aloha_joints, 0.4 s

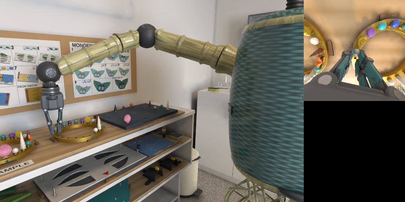R joints 110 15 55 76 118 68 98, 878 -11 880, 0 0 -100, -76 -65 0, 16. Torso joints 566. Base. Camera 332 661 1162, 19 -96 -21, -98 -20 0
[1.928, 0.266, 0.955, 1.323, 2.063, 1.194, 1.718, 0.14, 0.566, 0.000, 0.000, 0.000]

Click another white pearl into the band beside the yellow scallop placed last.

[1.924, 0.266, 0.953, 1.324, 2.059, 1.187, 1.719, 0.00, 0.566, 0.000, 0.000, 0.000]
